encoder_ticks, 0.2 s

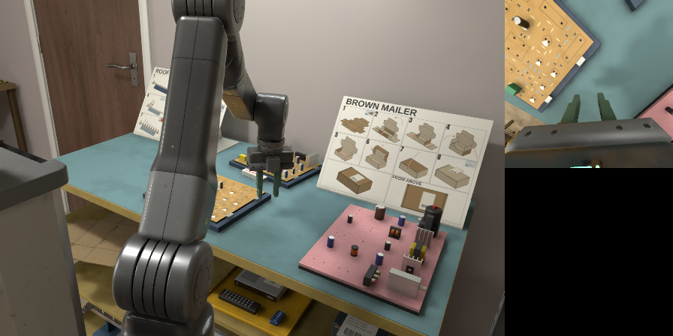R joints -20 36 88 0 56 -24, 541 105 79, 0 1 -100, 69 -73 0, 33. Torso joints 391. Base. Camera -286 -362 568, 77 49 -41, 54 -84 3
1823,2463,3044,2054,2681,1775,33,391,0,0,2048

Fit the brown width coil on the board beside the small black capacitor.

1889,2442,3083,2047,2666,1810,33,391,0,0,2048
